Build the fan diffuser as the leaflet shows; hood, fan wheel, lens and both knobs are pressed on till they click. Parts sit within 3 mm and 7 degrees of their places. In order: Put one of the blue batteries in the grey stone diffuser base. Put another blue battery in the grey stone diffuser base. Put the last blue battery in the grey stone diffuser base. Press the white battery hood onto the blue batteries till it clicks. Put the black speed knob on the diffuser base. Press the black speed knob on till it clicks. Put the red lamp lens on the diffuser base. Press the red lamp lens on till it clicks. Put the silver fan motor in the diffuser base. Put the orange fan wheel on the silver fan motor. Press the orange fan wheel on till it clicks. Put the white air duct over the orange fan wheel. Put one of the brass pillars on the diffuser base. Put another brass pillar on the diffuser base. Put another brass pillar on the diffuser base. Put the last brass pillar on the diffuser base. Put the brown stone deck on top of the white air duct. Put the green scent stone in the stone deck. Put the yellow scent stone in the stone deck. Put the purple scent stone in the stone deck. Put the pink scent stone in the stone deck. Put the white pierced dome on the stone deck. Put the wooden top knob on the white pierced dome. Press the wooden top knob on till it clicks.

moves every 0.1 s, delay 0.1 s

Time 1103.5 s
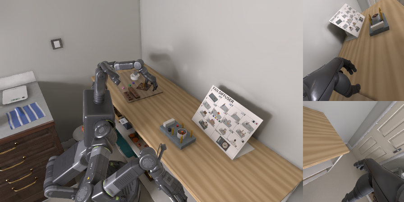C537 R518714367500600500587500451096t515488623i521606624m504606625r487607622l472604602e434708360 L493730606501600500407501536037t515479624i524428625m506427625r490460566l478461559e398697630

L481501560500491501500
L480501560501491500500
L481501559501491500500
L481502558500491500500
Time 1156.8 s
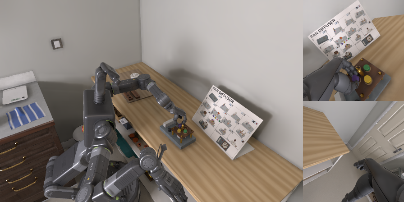C537 R519714367500600500587500451096t515488623i521606624m504606625r487607622l472604602e434708360 L542731496504599487404500472014t514469624i524440625m506439626r490457556l478458551e483692567

L499498502
L498498502
hold
Lt500490498m500507497
hold
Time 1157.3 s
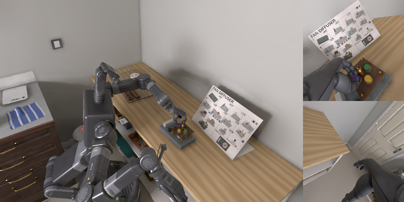C537 R519714367500600500587500451096t515488623i521606624m504606625r487607622l472604602e434708360 L542730496504599487404500472014t514469624i524440625m506439626r490457556l478458551e483692568

hold
hold
hold
hold
L499501500500500499500
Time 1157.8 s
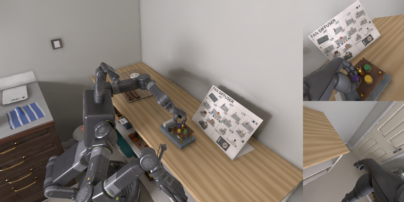C537 R519714367500600500587500451096t515488623i521606624m504606625r487607622l472604602e434708360 L542730496504599487404500472014t514469624i524440625m506439626r490457556l478458551e483692568

L499503499500500498500
L499504499
L499503500
L498501502
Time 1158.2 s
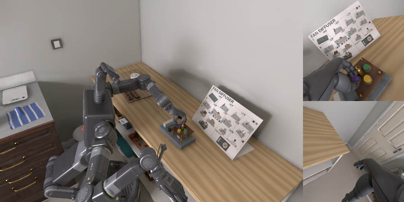C537 R519714367500600500587500451096t515488623i521606624m504606625r487607622l472604602e434708360 L542732496505599488404502472014t514469624i524440625m506439626r490457556l478458551e483693568

L498500504
L498500502504500501500
L499500499509500502500
L500500497509500503500
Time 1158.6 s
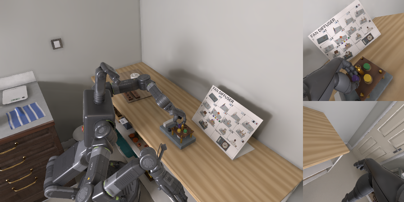C537 R519714367500600500587500451096t515488623i521606624m504606625r487607622l472604602e434708360 L542733497504600491404502472014t514469624i524440625m506439626r490457556l478458551e483693567

L500500497507500502500t501489497m500507497
hold
hold
hold
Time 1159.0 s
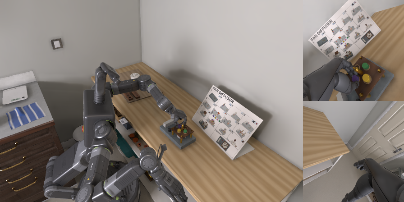C537 R519714367500600500587500451096t515488623i521606624m504606625r487607622l472604602e434708360 L542733496502600500404502472014t515469624i524440625m506440625r490457556l478458551e484691562

hold
hold
L499500500
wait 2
Lt500491498i499503499m500505498
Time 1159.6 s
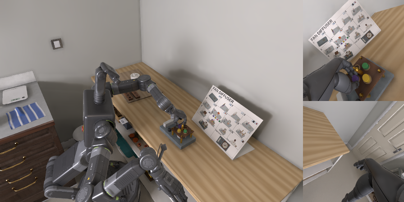C537 R519714367500600500587500451096t515488623i521606624m504606625r487607622l472604602e434708360 L542733496502600500404502472014t515469624i524440625m506440625r490457556l478458551e484691562

L499499501t500497500i500501500m500502500
Lt500501500i500499500m500499500
Lt500501500i500498500m500498500
Lt500502500i500498500m500498500
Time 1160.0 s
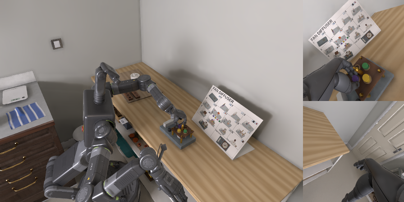C537 R519714367500600500587500451096t515488623i521606624m504606625r487607622l472604602e434708360 L542733496502600500404502472017t515471625i524439625m506439625r490457556l478458551e484691562

Lt500502500i500497500m500497500
L499498501t500505499i500494500m500493500r500501501l500501501
L499495501t500510499i500489500m500485500r500501502l500500503
L499490500500500501500t500511499i500487500m500485500r500501505l500501504
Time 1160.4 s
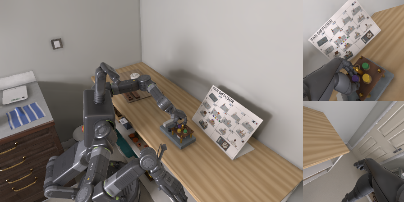C537 R519714367500600500587500451096t515488623i521606624m504606625r487607622l472604602e434708360 L542733496502600500404502472025t515474624i524434625m506434625r490458556l478458551e484691562

L499484500500500502500t500508500m500491500r500501504l501502506e499487494
L498472501r500501507e496472494
L496462506501501500500l500501502e493467500
L485469520500505500500r500501504l500500502e491479522
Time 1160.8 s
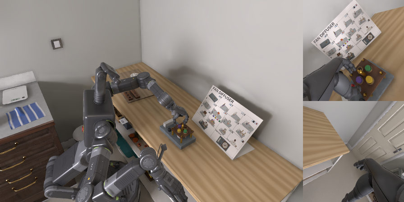C537 R519714367500600500587500451096t515488623i521606624m504606625r487607622l472604602e434708360 L542724496500600500404500472046t515484624i524423625m506422625r490459563l479460558e483685561

L473484536500510500500r500500502e487494548
L466497548500513500500
L462505552500514500500
L461509551500514501500l501501501
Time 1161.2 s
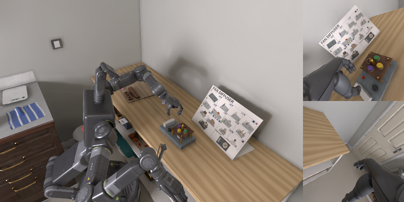C537 R519714367500600500587500451096t515488623i521606624m504606625r487607622l472604602e434708360 L531719511501600500401501486046t515484624i524423625m506422625r490460566l478460559e477680578

L461509550500514501500
L461509551500515501500
L461509551500514500500
L461509551500514500500
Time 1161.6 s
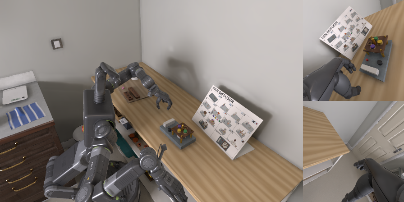C537 R519714367500600500587500451096t515488623i521606624m504606625r487607622l472604602e434708360 L515723532500600500400500507046t515484624i524423625m506422625r490459566l479461560e462687604

L461509552500514501500
L462508552500514501500
L462509551500515501500
L462509551500515501500
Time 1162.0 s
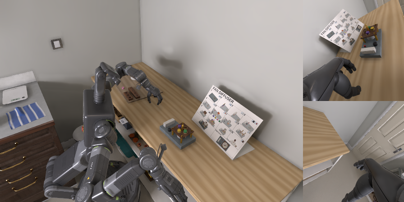C537 R519714367500600500587500451096t515488623i521606624m504606625r487607622l472604602e434708360 L499727553501600500404500527046t515484624i524423625m506422625r490459566l479461560e437695623

L462509552500514501500
L462508552500514500500
L462509551500514500500
L463509551500514500500
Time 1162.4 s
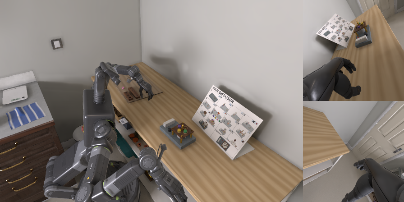C537 R518714367500600500587500451096t515488623i521606624m504606625r487607622l472604602e433708360 L482730575500600500412500547046t515484624i524423625m506422625r490459566l479461560e403700631

L463509552501515500500
L463508552501515500500e449498487
L463509552500515501500e458499486
L464509551500515501500e469501488
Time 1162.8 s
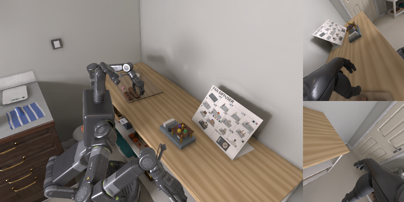C537 R518714367500600500587500451096t515488623i521606624m504606625r487607622l472604602e433708360 L466734596501600500423501564046t515484624i524423625m506422625r490459566l479461560e377699626

L463510551501515501500
L463509551501515500500
L463509551500514501500
L464509552500515501500
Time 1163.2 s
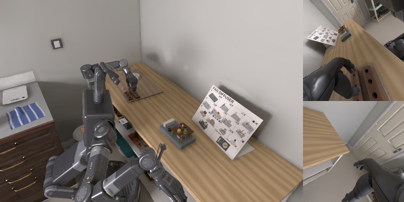C537 R518714367500600500587500451096t515488623i521606624m504606625r487607622l472604602e433708360 L450738617501600500438501578046t515484624i524423625m506422625r490459566l479461560e365699621

L465510550501515501500
L464510550501515501500e505503503
L467509546501513501500
L477513534501510501500
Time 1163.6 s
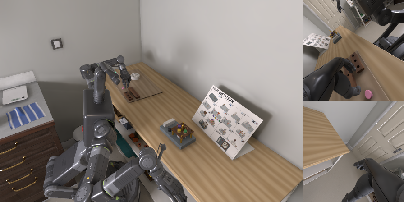C537 R518713367500600500587500451096t515488623i521606624m504606625r487607622l472604602e433708360 L434742638501600499455501589046t515484624i524423625m506422625r490459566l479461560e363699620

L488516520501506501500
L496511508
hold
hold
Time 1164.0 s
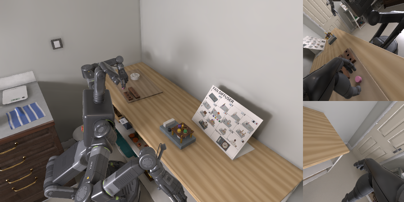C537 R518714367500600500587500451096t515488623i521606624m504606625r487607622l472604602e433708360 L429747646501600499462501592046t515484624i524423625m506422625r490459566l479461560e365700621

hold
hold
hold
L503500500
hold
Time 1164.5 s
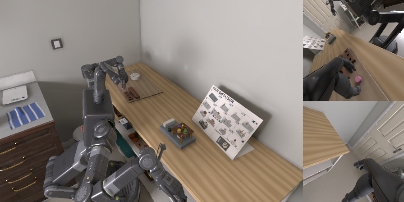C537 R518714367500600500587500451096t515488623i521606624m504606625r487607622l472604602e433708360 L429747646500600500462500592046t515484624i524423625m506422625r490459566l479461560e365700621

L502499500
hold
hold
L501500500
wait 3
